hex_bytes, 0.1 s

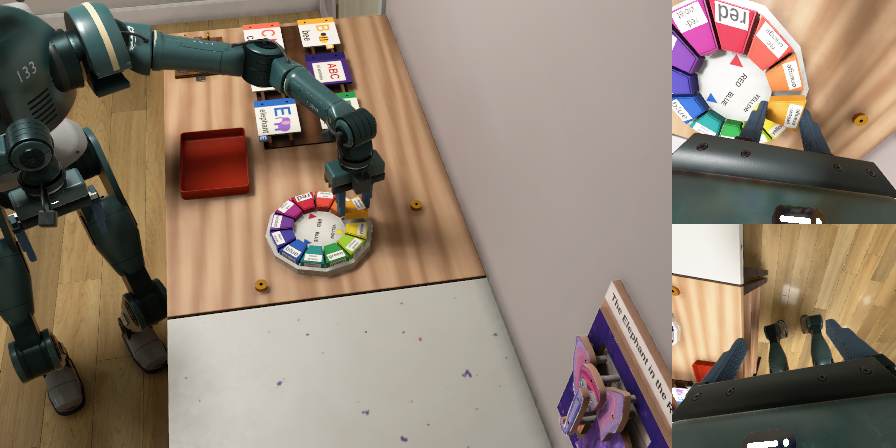R -453 946 843, 0 100 0, -85 0 -52, 110. L 35 1112 1083, -1 100 1, 92 0 39, 44. Base. Camera 1173, 0 73 68, 100 0 0

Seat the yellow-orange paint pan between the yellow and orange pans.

8008008008008008000007FF805838800800800A1A800800800
